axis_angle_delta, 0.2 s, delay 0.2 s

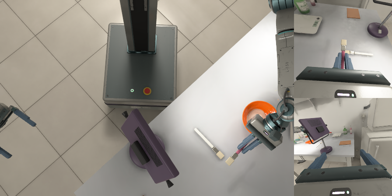R 535 -340 195, 53 83 -18, 83 -55 -6, 110. L 530 396 91, 54 -51 -67, -68 -73 0, 10. Camera 578 66 1030, -22 -1 -97, -4 100 0

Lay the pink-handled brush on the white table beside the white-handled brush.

right position: 0.0 0.0 0.0; rotation: 0.27 -0.96 0.05 0.1
left position: 2.5 1.4 -0.9; rotation: -0.02 0.12 -0.99 1.8; gripper: 0.0
